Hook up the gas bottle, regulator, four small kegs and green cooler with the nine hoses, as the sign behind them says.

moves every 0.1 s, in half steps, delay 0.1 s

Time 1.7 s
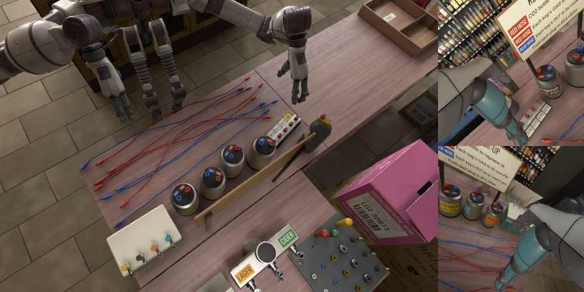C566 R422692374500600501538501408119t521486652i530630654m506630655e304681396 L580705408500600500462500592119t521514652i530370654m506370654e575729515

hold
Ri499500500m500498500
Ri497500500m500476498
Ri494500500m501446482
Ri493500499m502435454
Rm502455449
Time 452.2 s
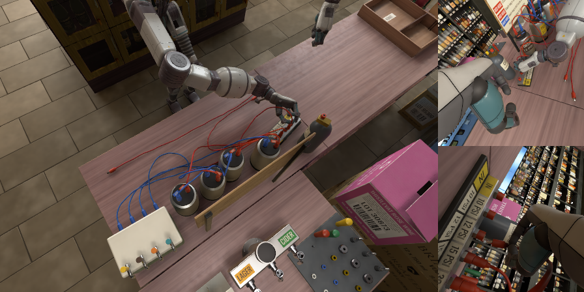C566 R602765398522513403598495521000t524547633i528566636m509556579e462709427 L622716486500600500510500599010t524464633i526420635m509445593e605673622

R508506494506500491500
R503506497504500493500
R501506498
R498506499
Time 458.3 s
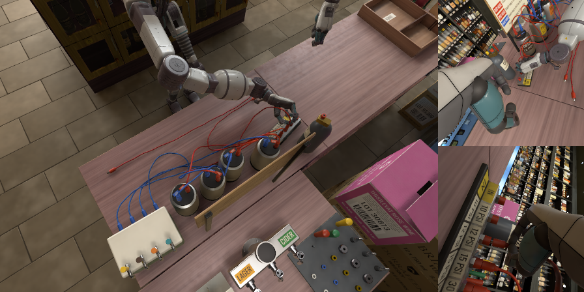C566 R601769399523516404597488521000t524547633i528566637m509556578e460714427 L622716486500600500510500599010t524464633i526420635m509445593e605673622

R505516489
R503524495
R501532496500500500500t503518490i504482487e505514505
R501542498t502515491i503484489m500500501e506518508
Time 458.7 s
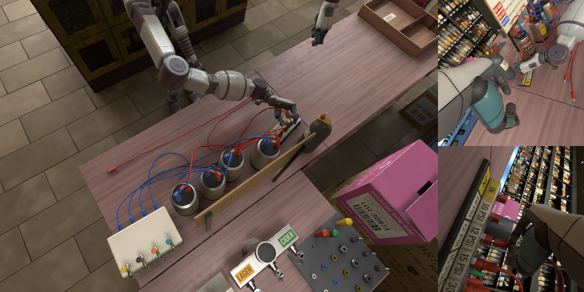C566 R601769397523516404597487521000t524547633i528566637m509556578e461715427 L622716486501600500510500599010t524464633i526420635m509445593e605673622

R501546498t502513493i503486491m500500502
R501548498t503510495i503488493m500499503
R501540498t504507496i502491494m500499504
R501524496t505505498i501493496m500499504
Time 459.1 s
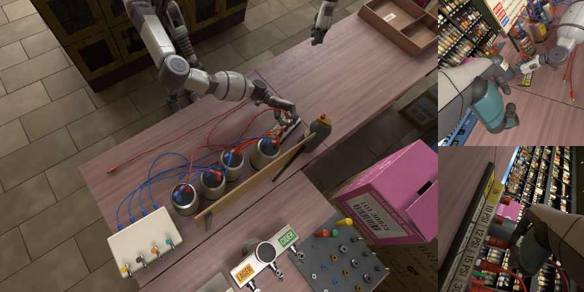C566 R601772398523516404597487521000t517548633i528565636m509555581e461716428 L622716486501600499510500599010t524464633i526420635m509445593e605673622

R500506494m500500504
R499496496t508506498i502492496
R502494494i502492495
Rt507507497i502492495
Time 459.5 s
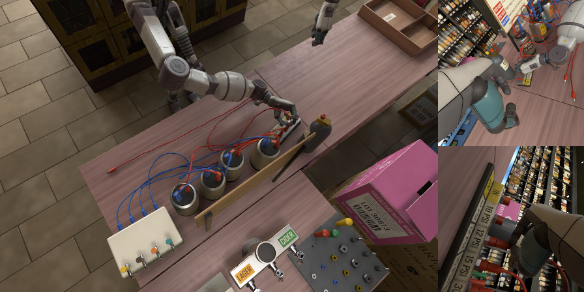C566 R601771398523516404597487521000t518547633i528565636m509555585e461716428 L622716486500600500510500599010t524464633i526420635m509445593e605673622

R499500496t507508497i501492495
Ri501491495
Rt506509497
R499500498t506504498i500497496m500500502
R498500499t505496499i498507498m500499505
R499500504t505490500i498514499m499500507
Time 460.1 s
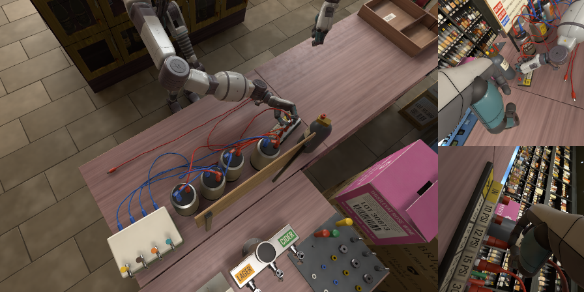C566 R601771397523516404597487521000t519547633i529565636m509555586e460716428 L622716486500600500510500599010t524464633i526420635m509445593e605673622

R497502510t504490502i498515501
R496500522t502491502i498509501m500500503e502492499
R491494533t501496501e501490498
R489482551t500499500e499488498
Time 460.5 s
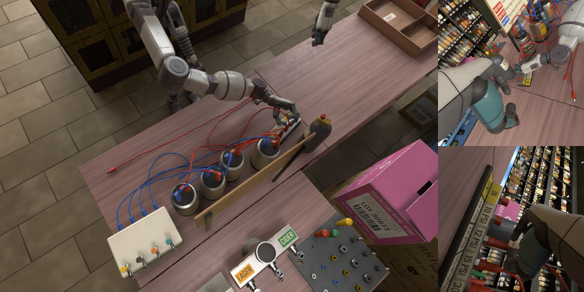C566 R601771399523516404597488521010t524537633i526580635m508554593e460715427 L622716486500600500510500599010t524464633i526420635m509445593e605673622

R484474562t500501500e497488497
R481470572e499484496
R481466572e501482496
R486472562e504486499
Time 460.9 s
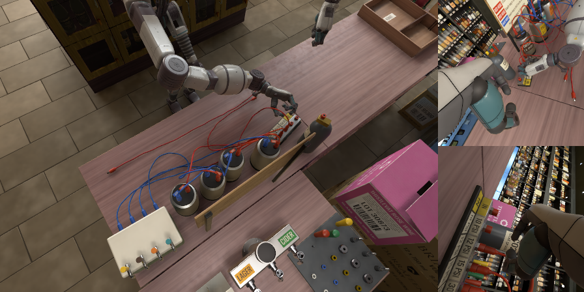C566 R597765414523516404597488521011t524536634i526580635m509554593e460711426 L622716486500600500510500599010t524464633i526420635m509445593e605673622

R489478549e506490502
R493488527
R497496510
hold
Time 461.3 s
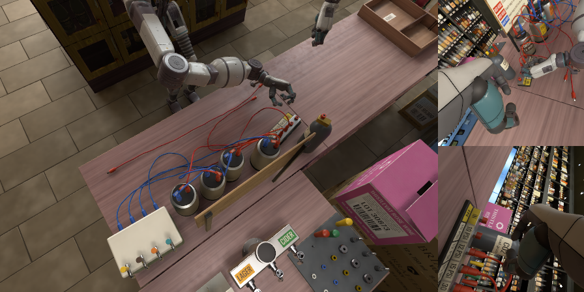C566 R595761422523516404597488521010t524536634i526580635m509554593e460710426 L622716486500600500510500599010t524464633i526420635m509445593e605673622

hold
R499494502504502499500
R497486503507504498500
R494474507514508495500
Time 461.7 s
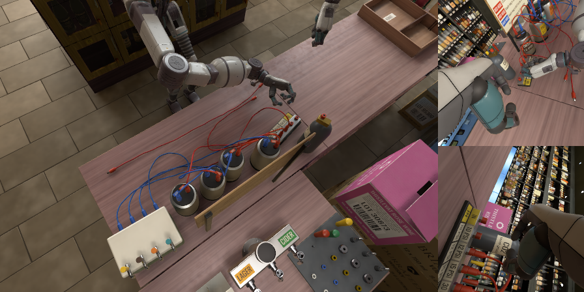C566 R595761422522518404597487520010t524536634i526580635m509554593e460710426 L622716486500600500510500599010t524464633i526420635m509445593e605673622

R491464510520512493500
R487454511527514493500e495488497
R483448510531516492500e493482494
R483442510532518490500e493482494
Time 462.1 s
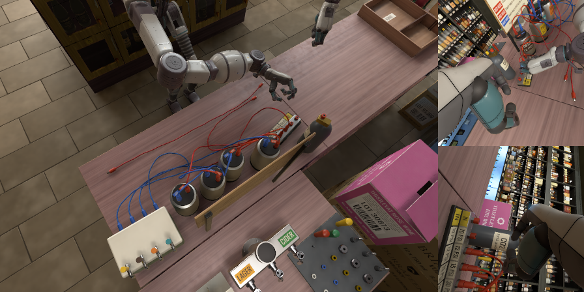C566 R593754424515532406598480509010t524536634i526580635m509554593e459709426 L622716486500600500510500599010t524464633i526420635m509445593e605673622

R483446510532518490500e491488494
R483444508532518490500e493490496
R481448508534518490500e493492496
R476458512534518490500
